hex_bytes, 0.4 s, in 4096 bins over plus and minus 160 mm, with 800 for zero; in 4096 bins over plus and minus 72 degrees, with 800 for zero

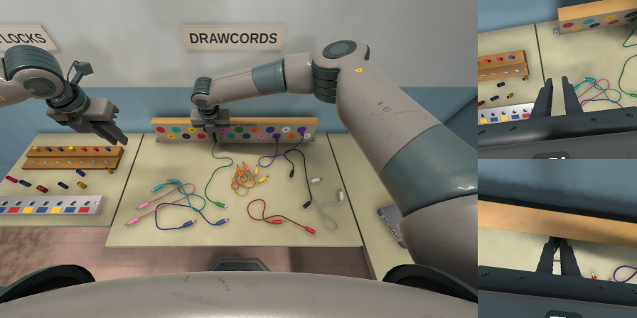R -94 609 508, 1 99 17, 100 -1 0, 12. L -365 456 376, 0 98 20, 100 0 0, 20. Base. Head 0 56. Camera 664, 0 83 56, 100 0 0

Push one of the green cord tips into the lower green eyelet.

83080C80A8018087F5FFF8047FF804800800800D7A7FA7FD7FF800800
